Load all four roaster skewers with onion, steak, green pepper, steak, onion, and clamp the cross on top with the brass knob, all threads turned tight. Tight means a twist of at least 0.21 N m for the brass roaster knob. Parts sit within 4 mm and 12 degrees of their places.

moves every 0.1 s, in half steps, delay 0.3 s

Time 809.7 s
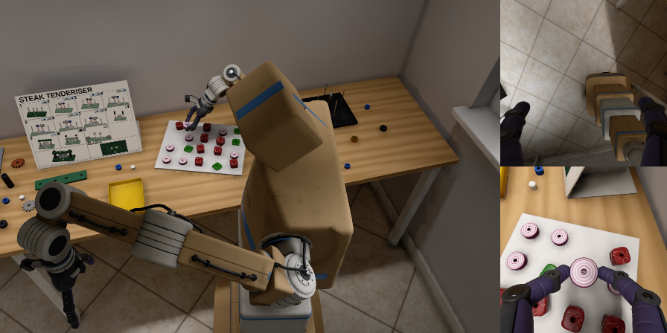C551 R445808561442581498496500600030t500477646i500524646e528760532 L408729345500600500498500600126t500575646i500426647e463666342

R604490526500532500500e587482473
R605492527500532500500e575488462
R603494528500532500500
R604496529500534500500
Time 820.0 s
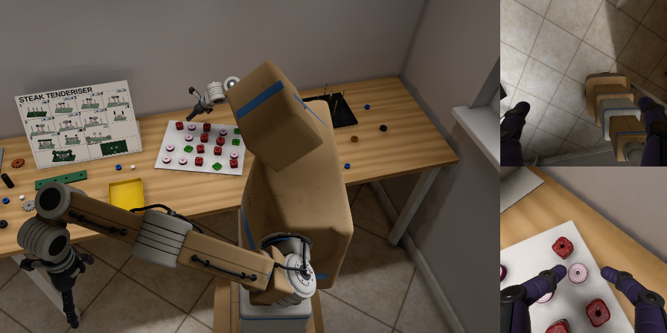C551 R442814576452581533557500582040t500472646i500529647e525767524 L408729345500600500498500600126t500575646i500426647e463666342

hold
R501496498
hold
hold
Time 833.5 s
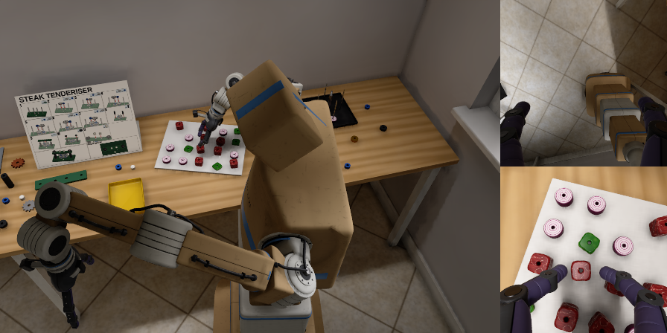C551 R453814543454589494488500599038t500472646i500527647e539750539 L408729345500600500498500600126t500575646i500426647e463666342

R500530493500492500500
R502542494
R502544497502498501500
R501534498
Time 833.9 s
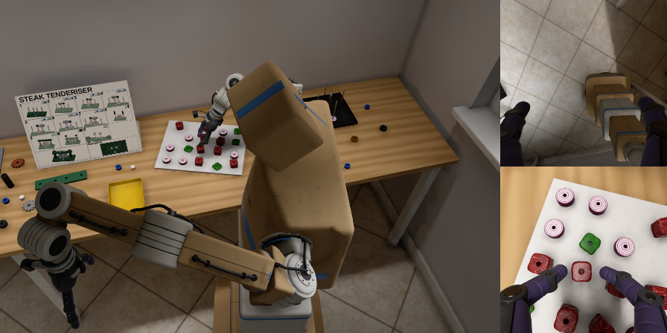C551 R453817542454588492485501599038t500472646i500527647e538751538 L408729345500600500498500600126t500575646i500426647e463667342

R501522498
R504510498
hold
hold
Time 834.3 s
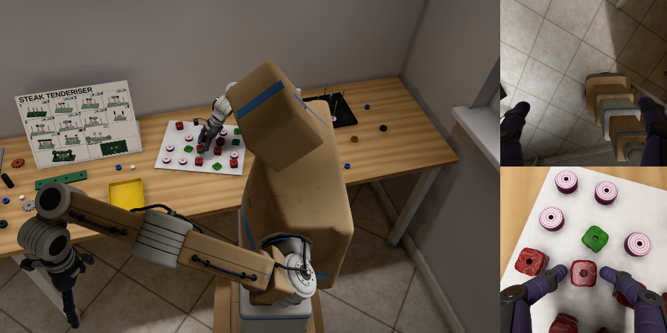C551 R453826542454588492483500599038t500472646i500527647e537754535 L408729345500600500498500600126t500575646i500426647e463666342

Rt500505500i500495500
hold
R501498498t500505500i500495500
Rt500505500i500495500
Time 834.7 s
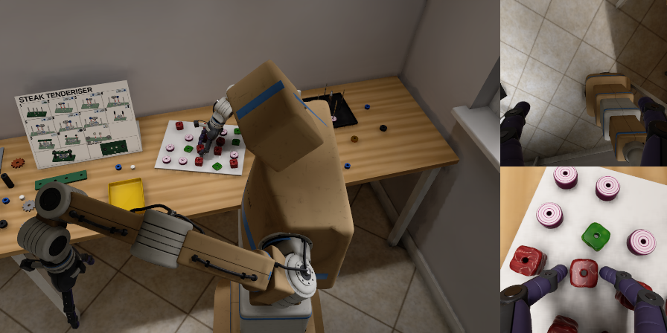C551 R453827542454588492484500599036t500473646i500526647e538755535 L408729345500600500498500600126t500575646i500426647e463666342

Rt500502499i500497499
Rt500505498i500491497
Rt500509497i500486495
Rt500510497i500486495
Rt500510497i500486496
hold
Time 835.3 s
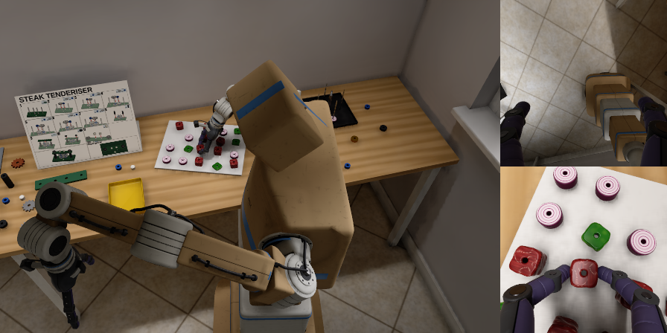C551 R453827542454588492484500599028t500478646i500522646e538755535 L408729345500600500498500600126t500575646i500426647e463667342

hold
R503472500
R507446500500502500500
R523430506500508500500
R542424517500514500500
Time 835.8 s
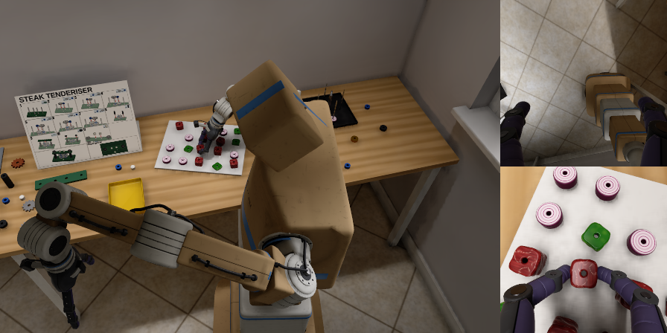C551 R453826542454588492484500599026t500479646i500521646e538754536 L408729345500600500498500600126t500575646i500426647e463667342

R567436527500522500500
R588454535500530500500
R597468539500534500500
R601476541498536499500
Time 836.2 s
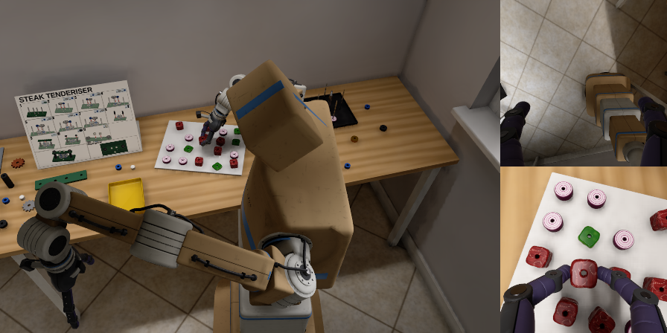C551 R457814544453588495489500599026t500479646i500521646e543749537 L408729345500600500498500600126t500575646i500426647e463666342

R601484544498538499500
R599488543500536500500
R599492543501536498500
R602494542501536498500
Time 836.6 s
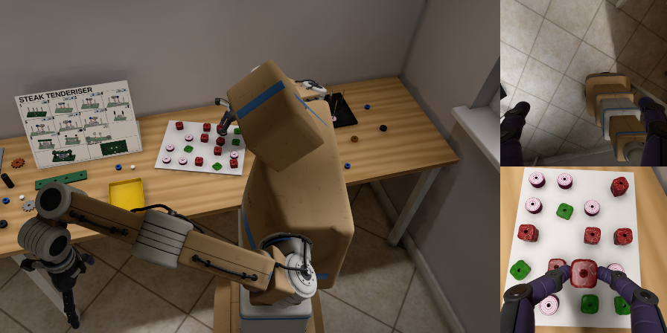C551 R480806554454588508517501599026t500479646i500521646e563745527 L408729345500600500498500600126t500575646i500426647e463667342

R601496541502536501500
R599494540502536501500e529504452
R598490542501536498500e520506460
R598488542501536498500
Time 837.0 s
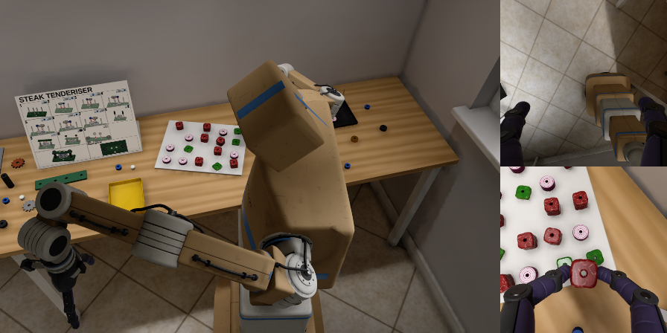C551 R499805563457588518540501592026t500479646i500521646e572744519 L408730345500600500498500600126t500575646i500426647e463667342

R598486542501536498500
R598482542500536500500
R595480542500536500500e510492490
R595480542501536498500e503498495
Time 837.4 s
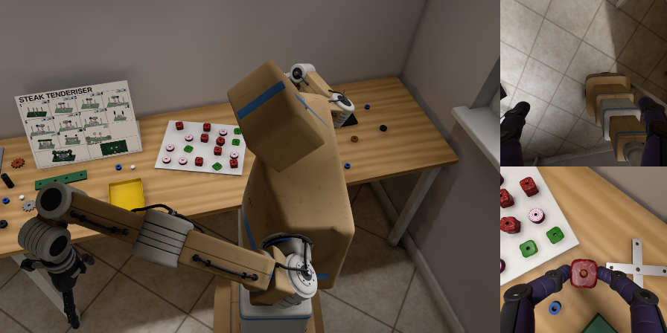C551 R523803574464588531566500576026t500479646i500521646e579742509 L408730345500600500498500600126t500575646i500426647e463667343

R596480540501536498500e506492499
R599480543501536498500
R599482543501536498500e500488510
R599484543501536498500e496492517
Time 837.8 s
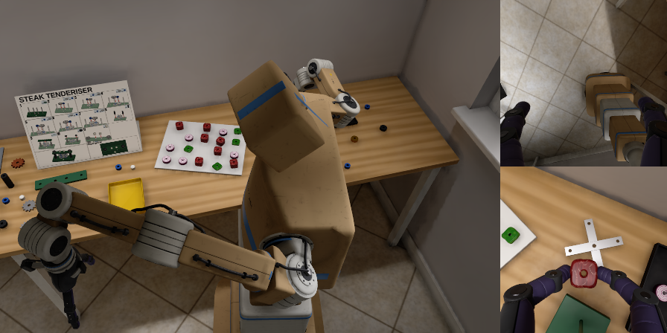C551 R541800582472588538581501558026t500479646i500521646e581741507 L408730345500600500498500600126t500575646i500426647e463667343

R593486541501534498500e491496523
R589488540501534498500e489496526
R570490532501528498500e487498525
R553492522501520498500e490498522
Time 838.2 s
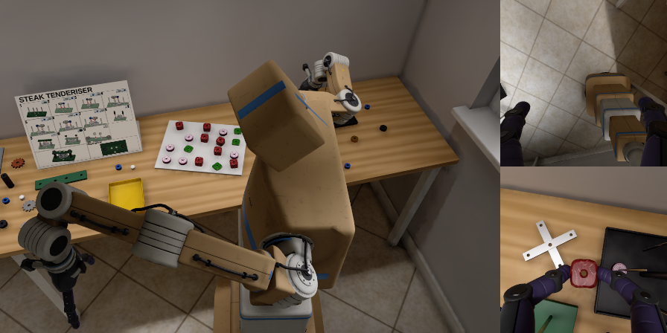C551 R566796593485588544595501532026t500479646i500521646e581737511 L408730345500600500498500600126t500575646i500426647e463667343

R528496509501510498500e494500513
hold
R503496500
hold
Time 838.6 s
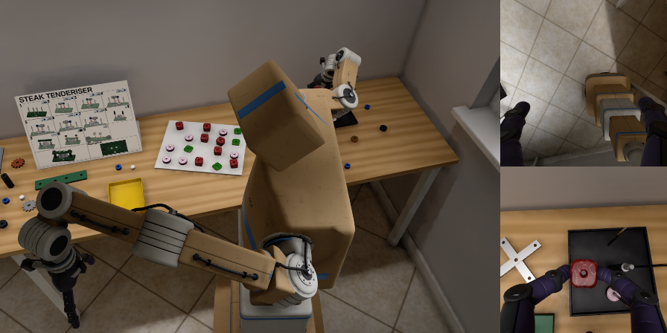C551 R578795599492588546599501515026t500479646i500521646e579737515 L408730345500600500498500600126t500575646i500426647e463667343

R501498498
R500500500
R500502503e493508507
R502508501e490514508
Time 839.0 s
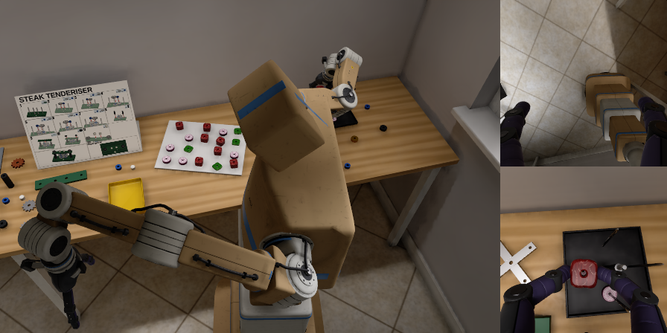C551 R580795600493588547599500514026t500479646i500521646e579737515 L408730345500600500498500600126t500575646i500426647e463667343

R501512498e490516503
R501516498
R501522498
R501536498
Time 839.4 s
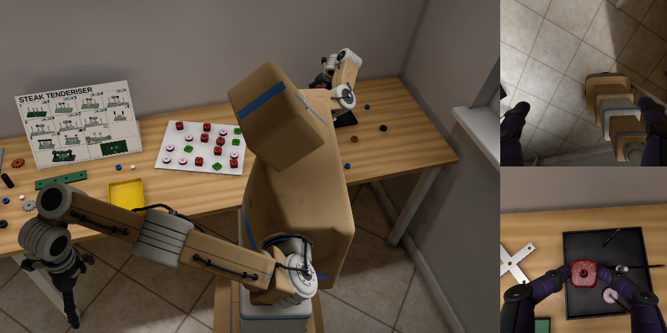C551 R579796601493588546599500514026t500479646i500521646e578738516 L408730345500600500498500600126t500575646i500426647e463667343

R501550498e481532499
R502560497e477536498
R502564497
R502566497
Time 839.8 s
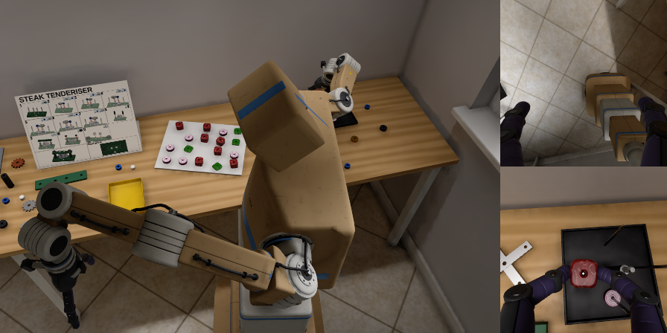C551 R579804601493588547599500514026t500479646i500521646e575744516 L408730345500600500498500600126t500575646i500426647e463667343

R502560497
R501544498
R501528498t500507498i500489497
R501512498t500502499i500496499
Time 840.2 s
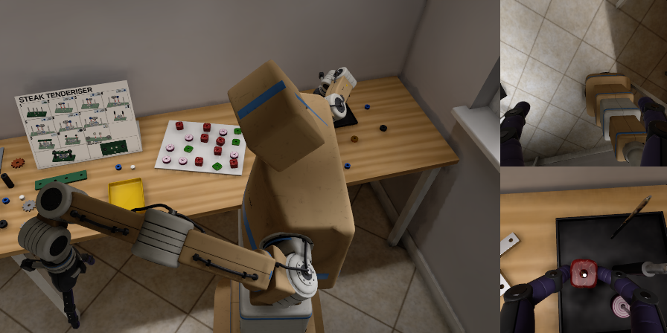C551 R579818601493588546599501514026t500479646i500521646e571749516 L408730345500600500498500600126t500575646i500426647e463667343

Rt500499500i500501500
Rt500497500i500503500
Rt500496500i500504500
hold
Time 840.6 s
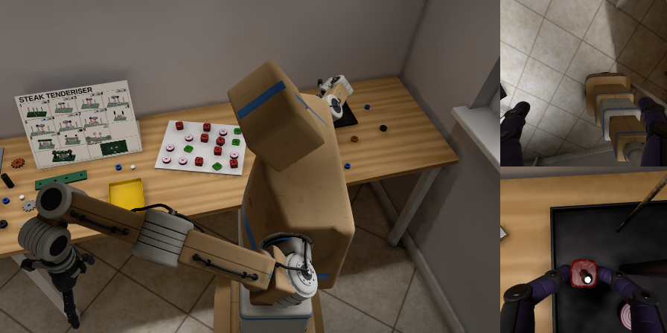C551 R579824601493588547599500514027t500478646i500522646e569750517 L408730345500600500498500600126t500575646i500426647e463667343

hold
Rt500499500i500501500
Ri500501500
hold
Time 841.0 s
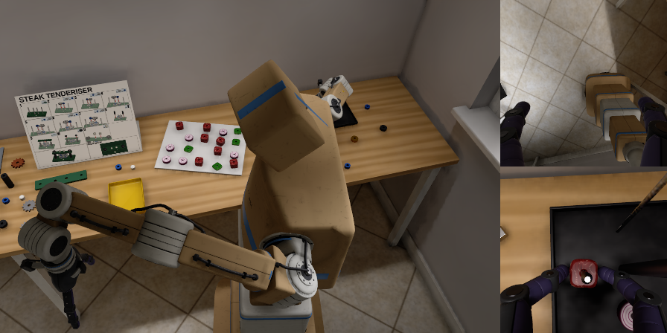C551 R579824601493588547599500514037t500473646i500526647e569750517 L408730345500600500498500600126t500575646i500426647e463667343

hold
R501474498
R501450498
R502424497
R502406497
R501396498
R497392500
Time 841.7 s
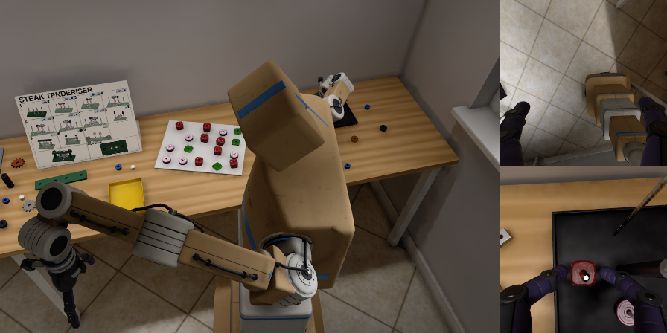C551 R579819601493588547599500514037t500473646i500527647e571749516 L408730345500600500498500600126t500575646i500426647e463667343

R478406497499496502500
R451432493499494502500
R424470491499490502500e494502508
R405506490499486502500e488516504
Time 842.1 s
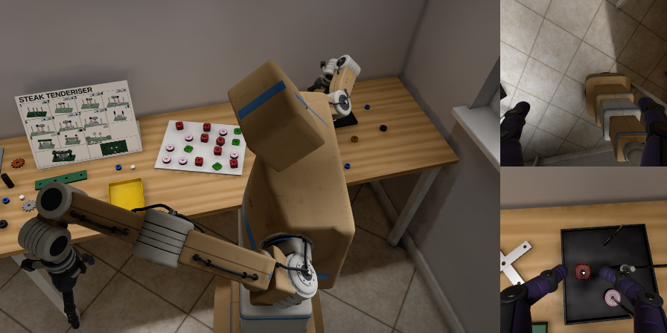C551 R579796601494588547599499514037t500473646i500527647e576740516 L408730345500600500498500600126t500575646i500426647e463667343

R400522486499484502500e484522501
R399524483499482502500e490516500
R400526479499480502500e486518502
R402526476499480502500
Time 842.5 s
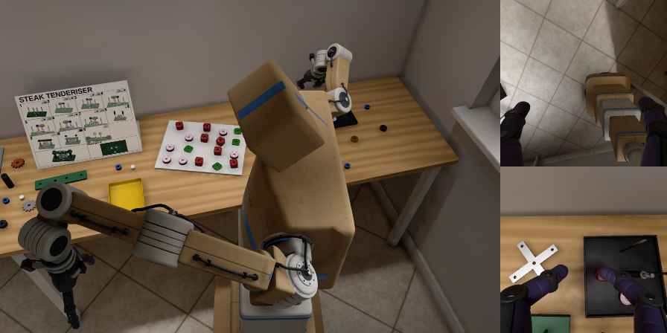C551 R564791599491588546598499520037t500473646i500527647e575742517 L408730345500600500498500600126t500575646i500426647e463667343

R401526475499478502500
R401526475499476502500
R403522471500476503500e463536508
R402518468500474503500
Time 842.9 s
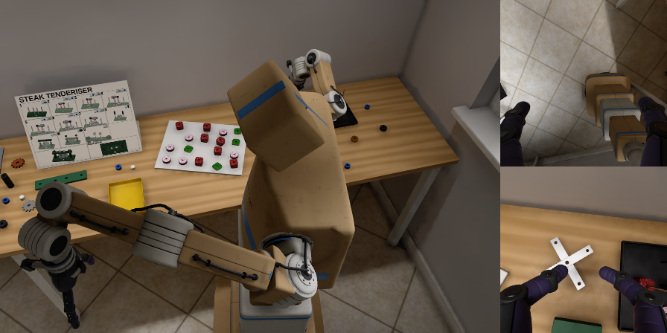C551 R539798594484588544594499535037t500473646i500527647e570749517 L408729345500600500498500600126t500575646i500426647e463667343

R404514467499472502500
R406510464500470500500
R404506460499468502500
R405500458499466502500e470502523
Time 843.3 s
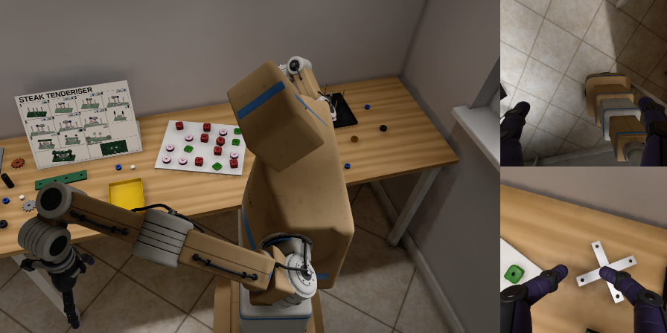C551 R517803588476588540585500552037t500473646i500527647e562755520 L408730345500600500498500600126t500575646i500426647e463667343

R406498456499464502500e475492529
R409498456499464502500e479484534
R408500453499464502500e483474542
R414504452499464502500e482466543
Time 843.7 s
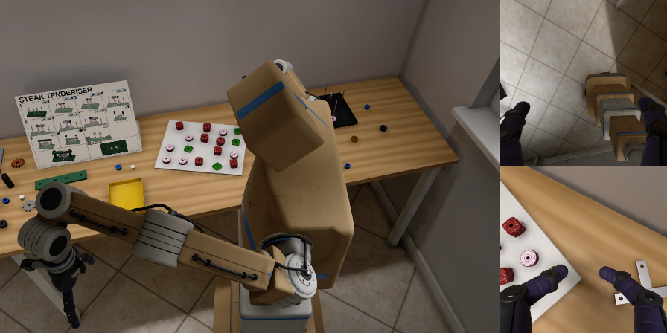C551 R498805581468588534572500569037t500473646i500527647e557756523 L408729345500600500498500600126t500575646i500426647e463667343

R420506451499462502500e472478537
R422508451499460502500e461494529
R425512450499462502500
R432518455499466502500
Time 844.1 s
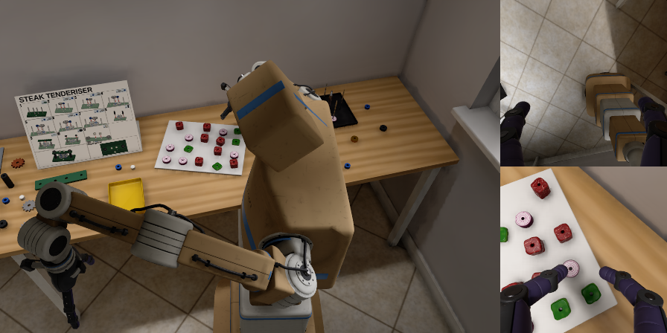C551 R475806570460589523549500587037t500473646i500527647e551750533 L408729345500600500498500600126t500575646i500426647e463667342

R451526468500474503500
R472528481500484503500e476520493
R489518488e485518490
R497504493500498500500e492510494
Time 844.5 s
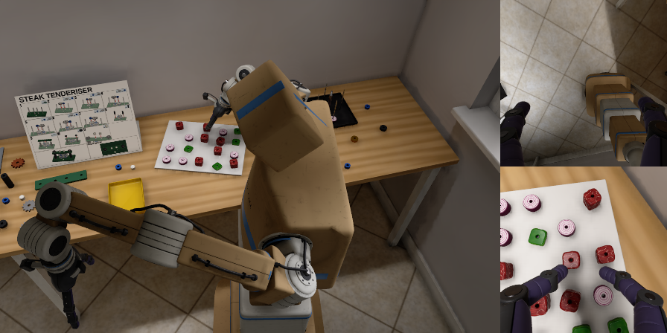C551 R461810560455589512526500596037t500473646i500527647e543751536 L408729345500600500498500600126t500575646i500426647e463667342

hold
R503496500
R503500500
R501512498
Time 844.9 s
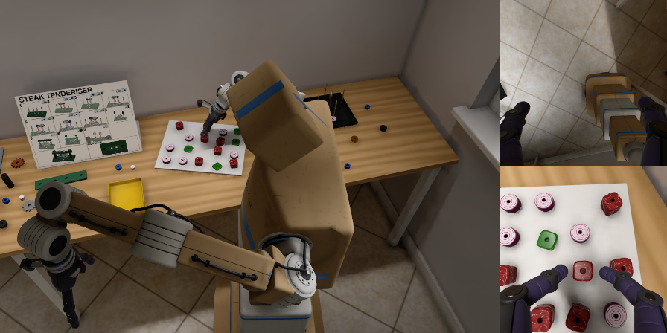C551 R457814558454588509519500598037t500473646i500527647e540754535 L408729345500600500498500600126t500575646i500426647e463667342

R501528498
R501540498
R503544500
R503534500
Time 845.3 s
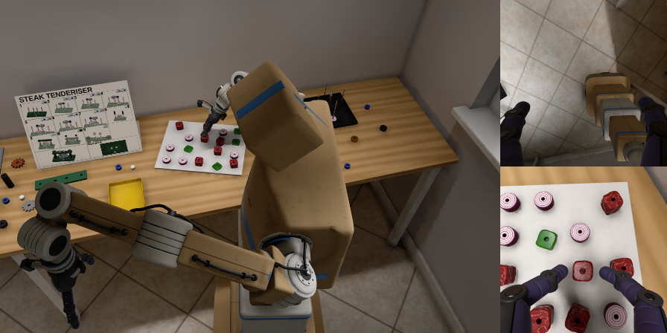C551 R457816558454589509519500598037t500473646i500527647e540755534 L408729345500600500498500600126t500575646i500426647e463667342

R502522497
R502512497
hold
hold
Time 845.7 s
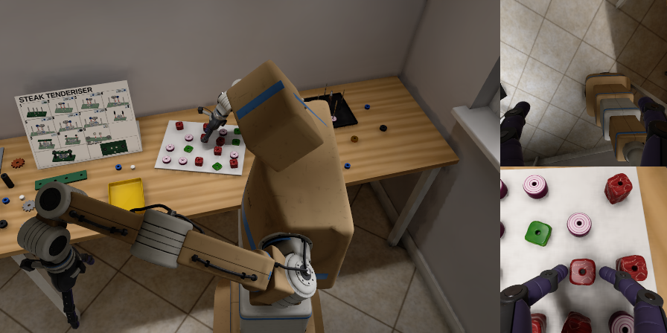C551 R456825558454588509519500598037t500473646i500527647e539758531 L408729345500600500498500600126t500575646i500426647e463667342

Rt500505500i500495500
hold
Rt500505500i500495500
Rt500500501i500498500
